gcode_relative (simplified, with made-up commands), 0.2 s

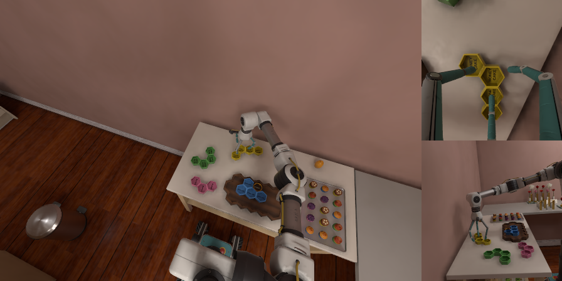R 675 39 40, 0 0 -100, 97 -26 0, 83, tips 0 -48 199, 42 24 199, -42 24 199. Base. Camera 63 20 1088, 48 18 -86, 35 -94 0

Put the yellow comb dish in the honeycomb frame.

G91 G1 X0.6 Y0.1 Z-7.9 A0.0 B0.0 C-0.2 S76.1
M100 (thumb) 0.0 2.3 0.0
M100 (index) -1.5 -0.2 0.0
M100 (middle) 1.5 -0.7 0.0
